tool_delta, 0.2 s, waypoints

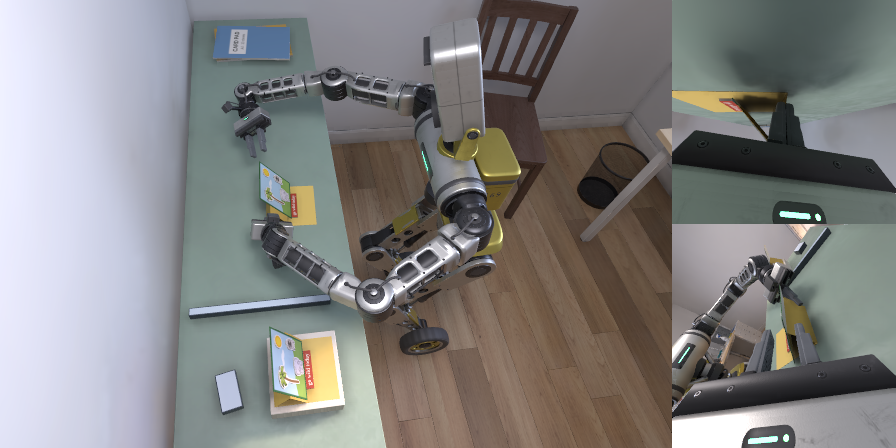R -178 1031 949, 26 20 -94, -78 62 -8, 30. L -137 1114 746, -21 64 74, -97 -21 -10, 0. Base. Camera 1142, 5 83 56, 100 -6 0

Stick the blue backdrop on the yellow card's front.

R500498513499499500485 L500500500 B500500500
